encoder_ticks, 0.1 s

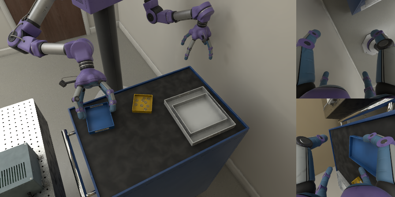R joints 1 57 115 42 -82 -59, 638 -560 1038, 71 -39 -59, -3 82 -57, 152, tips 0 -86 179, 85 -1 179, -1 86 179, -86 0 179. L joints 27 0 92 106 164 -164, 604 258 891, 0 0 -100, 0 -100 0, 195, tips 0 110 179, 110 0 179, 0 -110 179, -110 0 179. Camera 1148 -818 1756, -43 48 -76, 73 68 2
2060,2697,3354,2525,1116,1379,152,0,-86,179,85,-1,179,-1,86,179,-86,0,179,2352,2048,3090,3252,3912,180,195,0,110,179,110,0,179,0,-110,179,-110,0,179

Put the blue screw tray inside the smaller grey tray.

2060,2697,3352,2523,1121,1378,143,0,-86,179,76,2,179,0,76,179,-86,0,179,2352,2048,3089,3252,3912,180,195,0,110,179,110,0,179,0,-110,179,-110,0,179
